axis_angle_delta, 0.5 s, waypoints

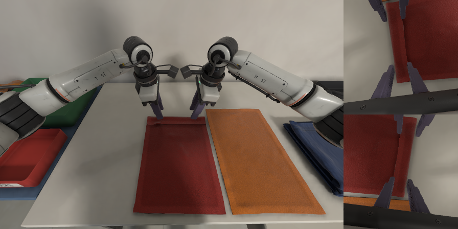R 549 -88 891, 14 16 -98, 99 1 15, 34. L 549 49 891, 15 -15 -98, -99 -1 -15, 36. Base. Head 0 46. Camera 151 0 1285, 70 0 -72, 0 -100 0

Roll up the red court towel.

right position: 1.5 0.1 -0.9; rotation: -0.03 1.00 0.02 8.5; gripper: 3.7
left position: 1.4 0.0 -1.0; rotation: -0.02 1.00 0.02 8.5
base: 0.0 0.0 0.0
head: 0.0 -0.1
